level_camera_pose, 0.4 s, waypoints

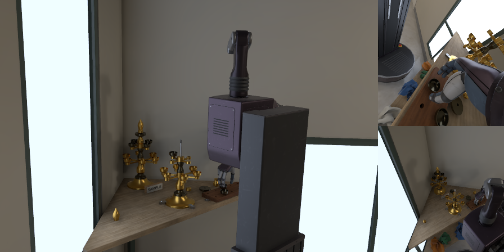R 193 633 1787, 0 100 0, -72 0 -69, 49, tips 12 8 104, 20 70 105, 6 70 105, -8 34 55, -18 33 50. Base. Camera 704, 0 20 98, 100 -2 0
R548658697500600500428500431049t500500500i500500500m500500500r500500500l500500500 B500500500

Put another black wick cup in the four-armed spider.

R545666697500600500427500431036t501509500i500491500m500491500
